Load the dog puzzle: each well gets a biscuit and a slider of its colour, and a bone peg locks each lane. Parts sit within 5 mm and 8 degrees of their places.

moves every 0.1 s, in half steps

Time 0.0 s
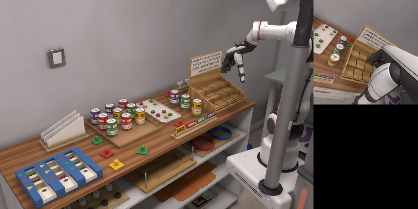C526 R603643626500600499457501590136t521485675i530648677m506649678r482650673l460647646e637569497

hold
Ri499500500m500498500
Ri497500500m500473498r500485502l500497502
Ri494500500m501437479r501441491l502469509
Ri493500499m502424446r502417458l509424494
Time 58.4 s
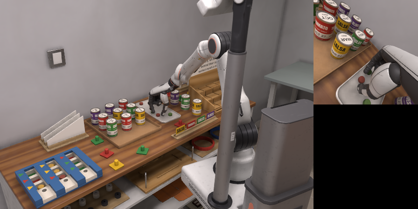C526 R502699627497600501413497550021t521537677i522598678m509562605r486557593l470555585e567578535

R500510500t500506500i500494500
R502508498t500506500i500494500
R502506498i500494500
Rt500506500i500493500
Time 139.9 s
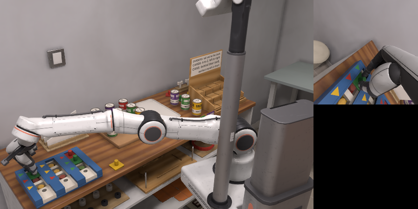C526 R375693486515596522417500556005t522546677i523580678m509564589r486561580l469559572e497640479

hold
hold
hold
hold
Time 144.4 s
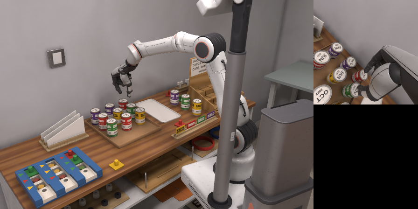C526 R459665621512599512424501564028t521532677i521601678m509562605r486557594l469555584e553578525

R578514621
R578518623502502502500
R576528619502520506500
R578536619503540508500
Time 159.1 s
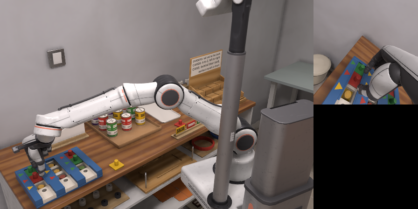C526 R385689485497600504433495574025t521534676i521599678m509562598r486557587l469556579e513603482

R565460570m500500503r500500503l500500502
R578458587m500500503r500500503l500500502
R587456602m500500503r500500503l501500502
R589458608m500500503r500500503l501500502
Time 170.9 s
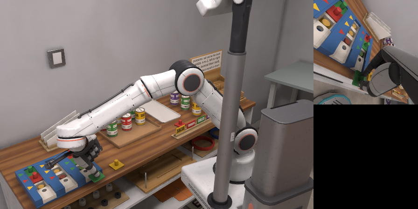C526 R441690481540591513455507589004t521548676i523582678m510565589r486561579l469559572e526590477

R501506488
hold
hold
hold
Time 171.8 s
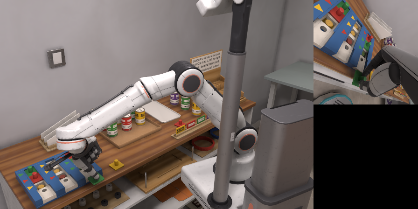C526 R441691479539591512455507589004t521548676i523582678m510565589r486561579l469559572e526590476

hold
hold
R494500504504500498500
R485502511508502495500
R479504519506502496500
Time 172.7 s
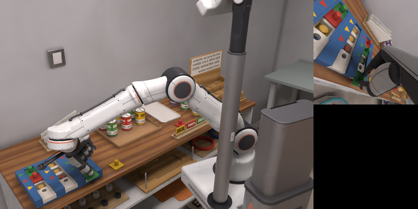C526 R434692485542590515456505590004t521548676i523582678m510565589r486561579l469559572e519597477

R469502540
R465500542
R465498542
R470498538
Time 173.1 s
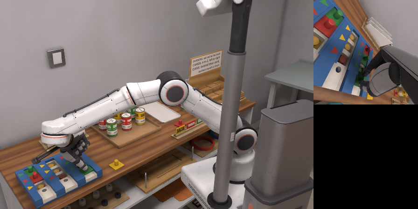C526 R426693494542590515456505590004t521548676i523582678m510565589r486561579l469559572e514601480

R478498532
R481498523502500502500
R487498517
hold
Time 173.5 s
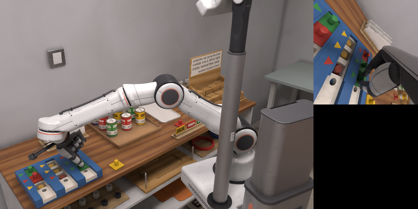C526 R421693500542590515456505590004t521548676i523582678m510565589r486561579l469559572e511605482

R500498502
hold
hold
R502498502t502508498i501494498
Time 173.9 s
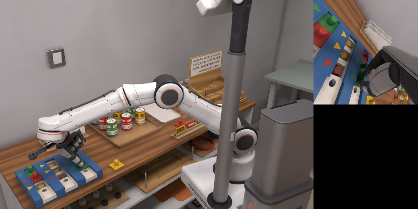C526 R421693501541590516456504590004t521547676i523581678m510565589r486561579l469559572e511605482

R502496502t500503499i500498499
Rt500499500i500501500
R502496500t500499500i500501500
R502494500t500498500i500502500
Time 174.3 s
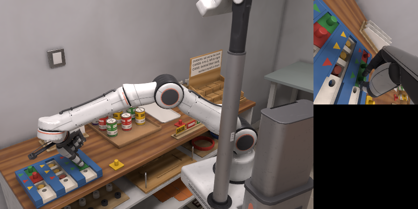C526 R421693501541590516456504590007t521546676i523583678m510565589r486561579l469559572e512604482

R504490500t500498500i499502500
R513488507t500495500i499507500m500499502r500499502l500499502
R525488518t500490500i499513500m500501505r500496504
R540484531t500488500i499514500m499499507r500498509l501497507
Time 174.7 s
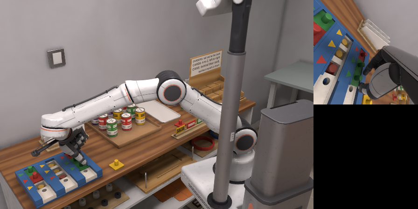C526 R424690504541590516456504590020t521538676i522593678m510565593r486558582l468558574e514601483

R555478544500498500500t500493500m499498511r500499506l501498504
R572470563r500500504l501498507
R590464582502498500500m500501505r500500503l501499506
R596460592502498500500m500500503l501499506
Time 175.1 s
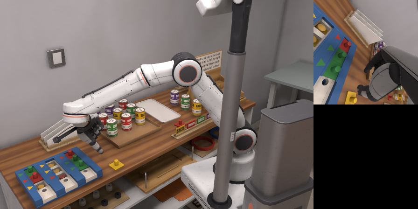C526 R440684519541590517454504589027t521533676i521600678m509563602r486557589l469555583e527587490

R597458598502496500500m500500503r500500503l501500503
R593458602r500500503
R591458606m500500502r500500503
R587460608504502498500
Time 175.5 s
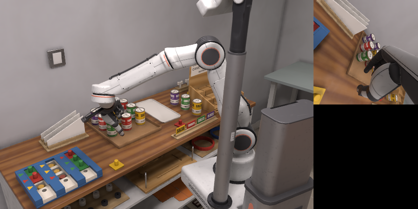C526 R460675541540590518453503588027t521533676i521600678m509562605r486557593l470555585e548575497

R583464609506504498500
R582466613506506498500
R580468617506506498500
R576470617506506500500
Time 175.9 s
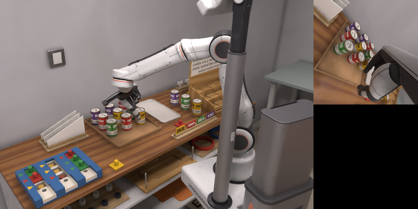C526 R475669563541589518456502590026t521533676i521600678m509562605r486557593l470555585e561570501

R574474617506508500500
R572476620506508498500
R570480624506508498500
R571482628506508500500
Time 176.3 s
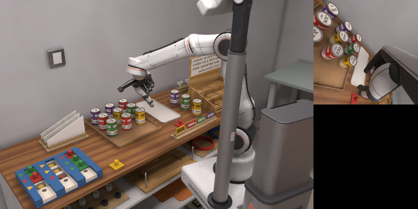C526 R492664592542589517462500593026t521533676i521600678m509562605r486557593l470555585e567569504

R569486628508508499500
R567490628508508499500
R567494630506508500500
R565498630506510498500
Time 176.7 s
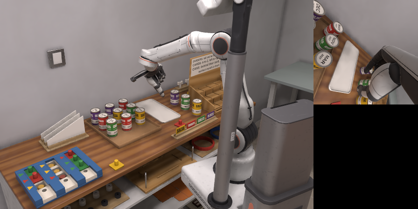C526 R507663619544588516468498595026t521533676i521600678m509562605r486557593l470555585e566570511

R565500632506510498500
R563506630506510500500
R565510630506510500500
R565516632506510500500
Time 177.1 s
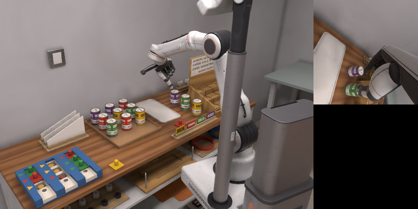C526 R520665647546588513476498597026t521533676i521600678m509562605r486557593l470555585e561575525

R563520630508510499500
R565524630508510497500
R562530626506510498500
R562536624506510500500
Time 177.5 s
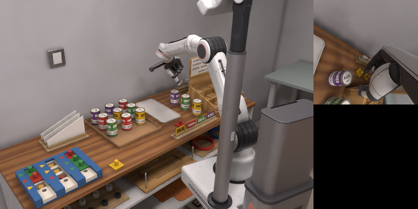C526 R534671675547587511485496599026t521533676i521600678m509562605r486557593l470555585e558585543

R564544622506510500500
R568552618506510498500
R568560612506510498500
R560562592506510500500
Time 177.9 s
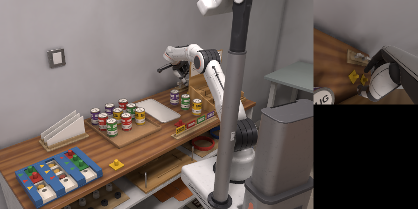C526 R548683699549587507493496600026t521533676i521600678m509562605r486557593l470555585e558603563

R551558569506508500500
R539548546506504498500
R530540528
R519528517504500500500
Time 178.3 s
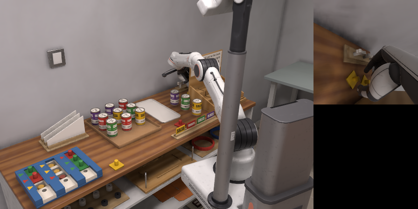C526 R556693708550587507496494600026t521533676i521600678m509562605r486557593l470555585e559616572

R513522509
R506510504
hold
R500498498
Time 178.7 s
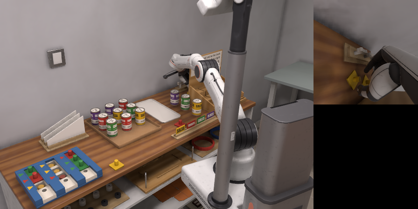C526 R557695709549587508496493600026t521533676i521600678m509562605r486557593l470555585e560618573

hold
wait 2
R500498496
hold
R500496496
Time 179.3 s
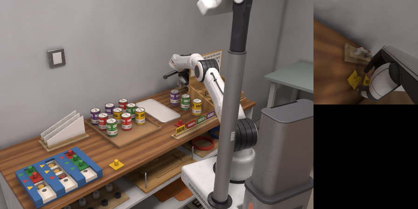C526 R557696709549587508496493600026t521533676i521600678m509562605r486557593l470555585e560618573

hold
hold
hold
R500504498t500504500i500495500
R500512498
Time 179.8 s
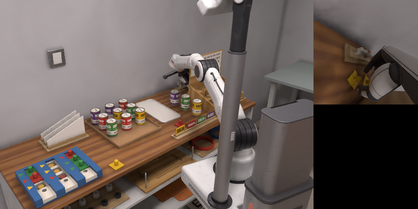C526 R557695708549587508496493600026t521533676i521600678m509562605r486557593l470555585e560618573

R502514498t500504500i500495500
R502514498t500504500i500495500
R502510498i500495500
R500510498t500503500i500494500
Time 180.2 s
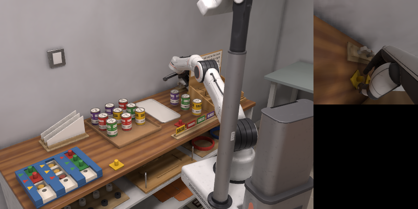C526 R557699708550587508496493600017t521539676i522593678m509562605r486557593l470555585e560619574

R500506498t500503500i500494500
Rt500504500i500494500
R502498498t500504500i500494500
R502498498t500504500i501494500
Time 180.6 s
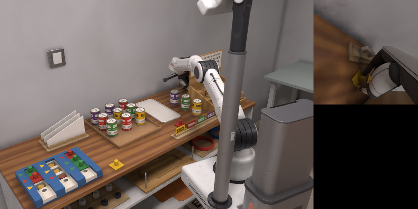C526 R557700708550587508496493600009t521543676i522586678m509562605r486557593l470555585e560619574

Rt500504500i501494500
Rt500504500i501494500
R500498498t500501500i500497499
Rt501504499i501494498m500500499r500500499l500500499
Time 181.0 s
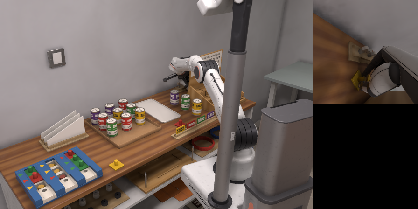C526 R557700709549587508496493600005t521545677i523581679m509562605r486557593l470555585e560619574

R500494498t501509497i501491496m500499495r500500496l500500496
R500486496t501510497i501491497l501500496
R497478490t501511497i502490497m500500495r500500496l501501496
R493470480m500500495r500500496l501501496
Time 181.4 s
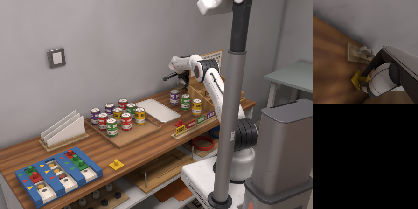C526 R556698708549587508496493600003t521546676i523580678m509561600r486557589l470556580e560618573

R484458467r500500496
R475444456m500500496r500501496l500501497
R464432438500500498500m500500496r500501496l500501497
R453426423
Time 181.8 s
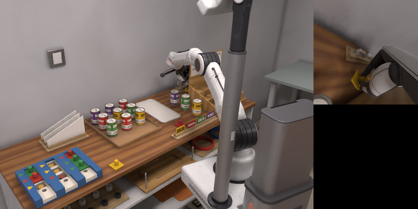C526 R551687699550586509496492600003t521546676i523580678m509562595r486558584l470557576e558605565

R444428413498496498500m500500496r499501496l500501497
R440434408498492498500
R433446402498488498500i501491497m500501497r499502498l500501498
R431454398498488498500
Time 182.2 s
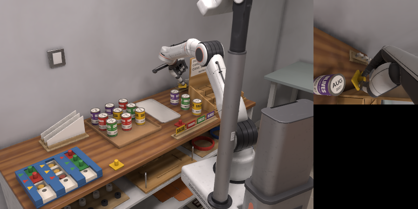C526 R538673679550586513489492599004t521546676i523580678m509562591r486559580l469559573e557589549

R429464398496490498500m500502498r500502499l500501499
R429472398496490498500
R429478394496488498500
R431482394496488498500
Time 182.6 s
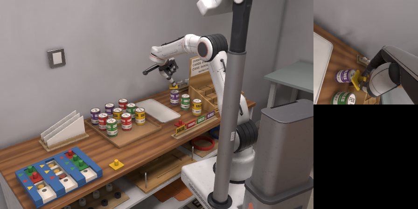C526 R523667658550585517480492598005t521546676i523580678m509564589r486561580l469560572e557580533

R429488392496488498500
R433494398496490500500
R462496436496494500500
R489498479
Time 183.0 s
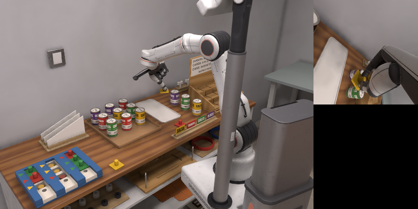C526 R510665638549584521473492596005t521546676i523580678m509564589r486561579l469560572e558575523

hold
R502500500
R497498490
R475496454500496500500
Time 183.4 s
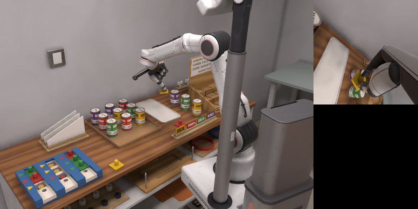C526 R510665638549585519473494596005t521546676i523580678m509564589r486561579l469560572e558575523

R448496411500490500500
R435498390500486500500t502511497
R434502388498486498500
R441504390498488498500
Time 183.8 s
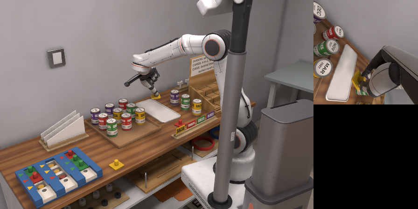C526 R496665617548585524464494593004t521546676i523580678m509564589r486561579l469560572e559572514

R441506390498488500500
R440506388496488500500
R440508386496488500500
R442508388496488500500
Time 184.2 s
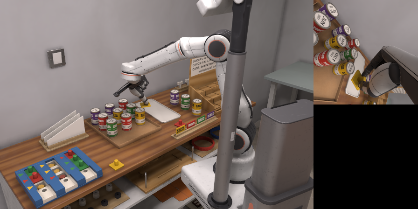C526 R483666593546584528456494589004t522546676i523580678m509564589r486561579l469560572e559571507

R444508385496488500500
R446510385496488500500
R446510385498486500500
R446512385498486500500
